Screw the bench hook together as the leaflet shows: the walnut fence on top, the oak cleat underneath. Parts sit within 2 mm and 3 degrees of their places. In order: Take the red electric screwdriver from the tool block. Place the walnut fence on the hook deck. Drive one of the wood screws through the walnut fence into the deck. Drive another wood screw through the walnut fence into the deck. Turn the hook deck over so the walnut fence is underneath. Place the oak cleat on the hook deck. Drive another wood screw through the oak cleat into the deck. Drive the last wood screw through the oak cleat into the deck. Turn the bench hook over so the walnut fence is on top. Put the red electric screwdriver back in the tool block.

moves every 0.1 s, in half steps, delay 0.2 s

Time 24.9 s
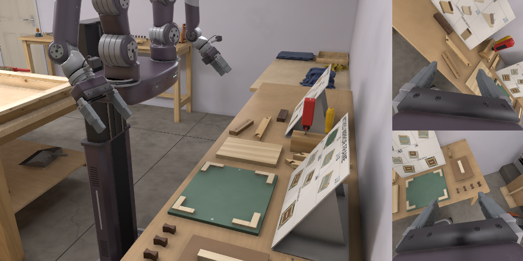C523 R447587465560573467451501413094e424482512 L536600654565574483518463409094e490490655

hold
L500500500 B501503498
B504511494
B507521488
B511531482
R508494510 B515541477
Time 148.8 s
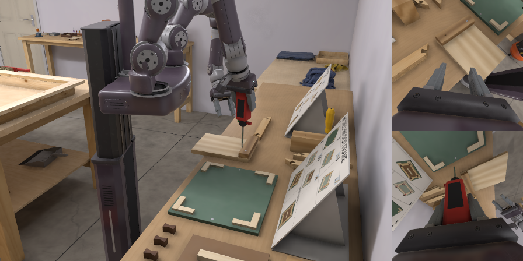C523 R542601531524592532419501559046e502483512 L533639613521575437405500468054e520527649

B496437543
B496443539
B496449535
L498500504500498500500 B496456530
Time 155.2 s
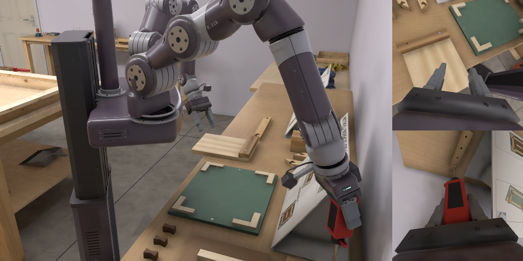C523 R580618404539592506485500599046e526507423 L513639578537575445417500444054e491527610

hold
hold
hold
hold
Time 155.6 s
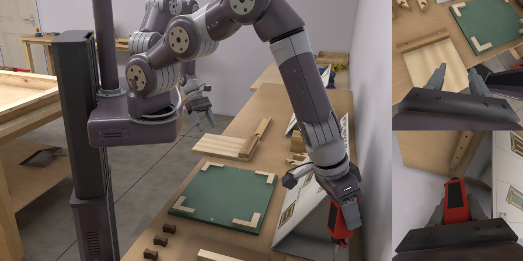C523 R580618404539592505485501599046e526507423 L513639578537575445417500444054e491527610

R497496501
R497488501
R500474500
R498462499
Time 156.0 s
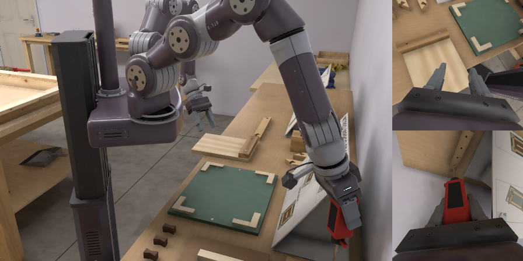C523 R580618404539592506485500599046e526507423 L513639578537575445417500444054e491527610

R496454500
R495454502
R497460501
R497470501
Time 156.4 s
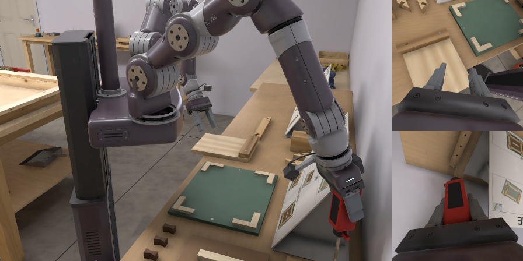C523 R580612404539592506485500599046e524503425 L513639578537575445417500444054e491527610

R498480499
hold
R497496501
hold
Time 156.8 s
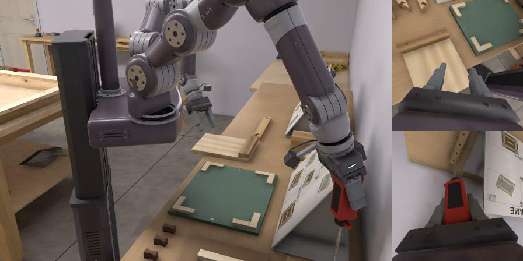C523 R580606404539592506485500599046e521499426 L513639578537575445417500444054e491527610

R493496501
R475492506
R452488513
R427484526
R406482541
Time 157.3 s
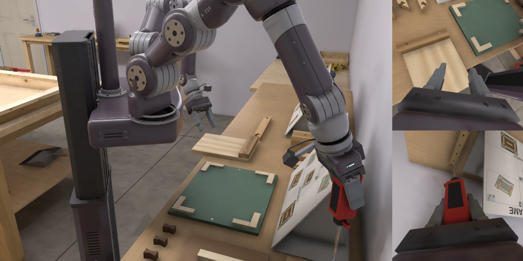C523 R577605404539592506485500599046e518496427 L513639578537575445417500444054e491527610

R407480558
R417482576
R434486591
R453488602502496501500
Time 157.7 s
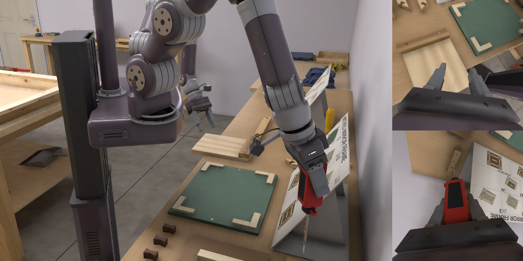C523 R562602412540592505485501599046e511489431 L513639578537575445417500444054e491527610

R469490609502494501500
R480494614502492501500
R488496616502490501500
R496496615503490499500
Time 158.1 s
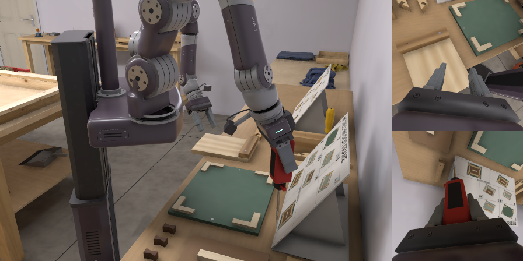C523 R551599433539592506484501599046e504483444 L513639578537575445417500444054e491527610

R502496615503490499500
R506496615503490499500
R509498614503490499500
R511500615503490499500
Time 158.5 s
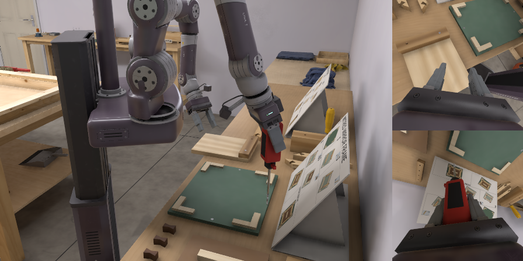C523 R551599460538592508477501597046e500483460 L513639578537575445417500444054e491527610

R512500613502490501500
R513500614502490501500
R513500614503490499500
R513500614503490499500e516518551
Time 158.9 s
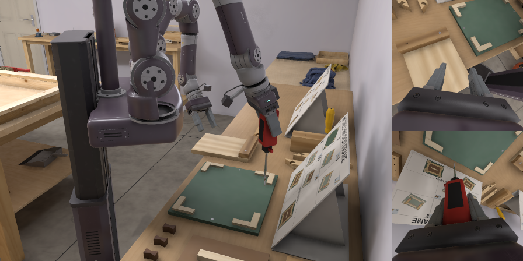C523 R554599481538592510472501596046e499485468 L513639578537575445417500444054e491527610

R512502613503490499500
R512502613503490499500
R511502615503490499500
R512502613503488499500
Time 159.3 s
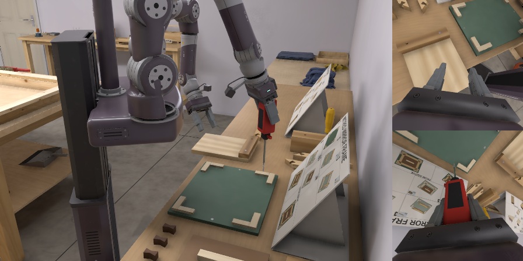C523 R558600504537592512466501594046e502489478 L513639578537575445417500444054e491527610

R509502614503484499500
R509502614503478499500
R507502613503474499500
R505502614503474499500
